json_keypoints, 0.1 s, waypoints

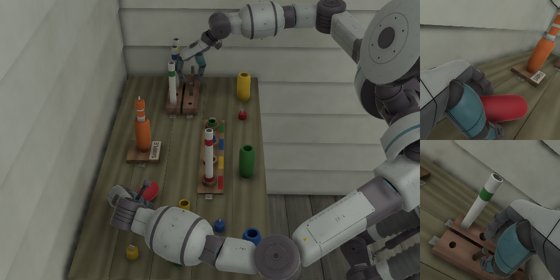R 783 -603 125, 0 -1 -100, 100 1 0, 37, tips 21 29 153, 34 87 154, 9 87 155. L 919 48 32, -36 -62 -70, -87 50 0, 68, tips 21 -14 153, 34 -102 155, 9 -102 155. Base. Camera 626 1314 1240, 3 -80 -60, -100 -4 0
{"right": {"points": [783.2, -602.5, 244.8, 754.8, -603.5, 124.7, 812.0, -602.9, 124.8], "thumb": [21.4, 29.1, 153.0], "index": [33.9, 86.7, 154.2], "middle": [9.3, 86.8, 154.5]}, "left": {"points": [961.5, 122.0, 116.7, 880.8, 70.0, 32.4, 957.0, 26.2, 32.3], "thumb": [21.3, -13.7, 153.1], "index": [33.7, -101.8, 154.8], "middle": [9.1, -102.3, 154.7]}, "base": [0.0, 0.0, 0.000]}

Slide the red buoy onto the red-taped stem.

{"right": {"points": [782.9, -602.8, 245.2, 754.3, -603.8, 125.1, 812.0, -603.1, 125.2], "thumb": [20.7, 28.9, 152.8], "index": [33.9, 87.1, 154.3], "middle": [8.6, 87.6, 153.9]}, "left": {"points": [960.5, 120.8, 117.6, 879.9, 69.0, 32.9, 956.4, 25.1, 32.9], "thumb": [21.2, -14.0, 153.1], "index": [33.7, -101.3, 154.9], "middle": [9.1, -102.4, 154.7]}, "base": [0.9, 0.0, 0.000]}
